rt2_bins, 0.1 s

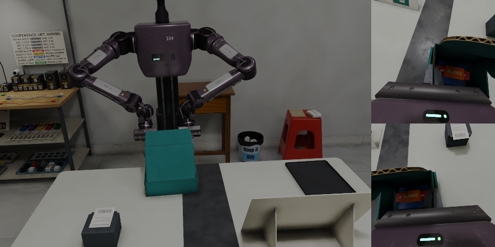R 459 -106 164, 62 1 -79, -2 -100 -3, 2. L 449 103 160, 62 4 -79, 11 -99 3, 2. Base. Camera 1760 37 846, -92 3 -38, 5 100 -4

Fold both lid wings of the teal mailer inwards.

0 125 127 122 128 121 130 208 125 129 122 129 121 127 255 128 128 128
